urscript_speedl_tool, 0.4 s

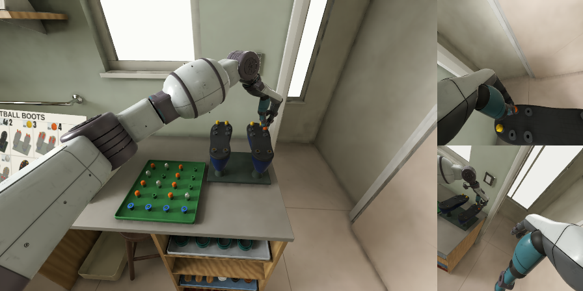R 449 44 202, 0 100 0, 5 0 100, 119, tips 21 -14 152, 30 130 154, 6 130 155. L 191 327 611, 1 100 1, -90 2 -43, 0, tips 21 -51 153, 25 -68 155, 8 -54 91. Base. Head 3 36. Camera 514, 0 59 81, 100 0 0

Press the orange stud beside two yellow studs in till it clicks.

speedl(in_tool([0.000, 0.000, 0.000, 0.00, 0.00, 0.00]), a=5) # right
rq_move(0) # right
set_thumb([0.000, 0.000, 0.000]) # right
set_index([0.000, 0.000, 0.000]) # right
set_middle([0.000, 0.000, 0.000]) # right
speedl(in_tool([0.000, 0.002, 0.022, 0.00, 0.00, 0.00]), a=5) # left
rq_move(255) # left
set_thumb([0.000, -0.007, -0.001]) # left
set_index([0.001, 0.004, -0.001]) # left
set_middle([0.000, 0.000, -0.002]) # left
set_base([0.000, 0.000, 0.000])
set_head([0.00, 0.00])
